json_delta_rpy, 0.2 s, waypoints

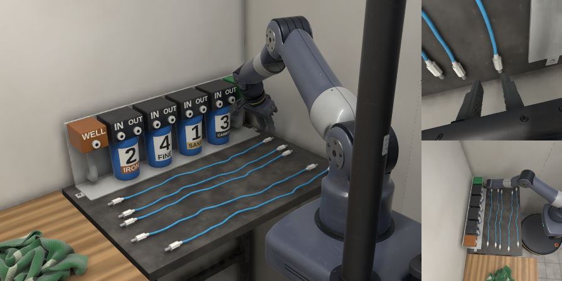R 644 -311 868, 1 -42 -91, 100 5 -1, 29. Base. Camera -456 759 1557, 72 -54 -43, -62 -79 -4

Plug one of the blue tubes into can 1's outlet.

{"arm": {"position": {"x": 3.0, "y": -0.9, "z": -6.8}, "rotation": {"roll": 0.0, "pitch": 0.1, "yaw": -1.0}}, "base": {"forward": -0.1, "left": 0.1, "turn_left": 0.0}}
